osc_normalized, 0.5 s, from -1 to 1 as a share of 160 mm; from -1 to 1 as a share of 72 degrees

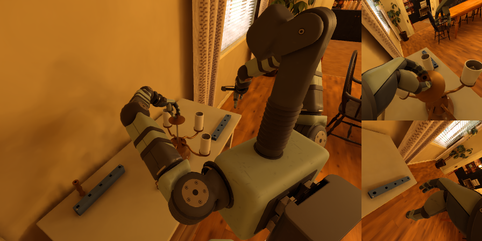R 503 -340 1092, 0 0 -100, 71 -71 0, 63, tips 12 1 105, 20 77 105, 5 77 105, -9 33 55. L 582 -12 1079, -43 -25 -87, -51 86 0, 16, tips 13 -24 104, 20 -52 105, 5 -53 105, -8 -36 47. Base. Camera -136 347 1642, 71 -38 -60, -49 -87 -2

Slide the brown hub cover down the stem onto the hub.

[0.000, 0.000, 0.000, 0.000, 0.000, 0.000, -0.57, 0.000, 0.000, 0.000, 0.000, 0.000, 0.000, 0.000, 0.000, 0.000, 0.000, 0.000, 0.000, -0.001, -0.002, -0.052, 0.000, 0.000, 0.000, 0.99, 0.000, 0.000, 0.000, 0.000, 0.000, 0.000, 0.000, 0.000, 0.000, 0.000, 0.000, 0.000, 0.000, 0.000, 0.000]
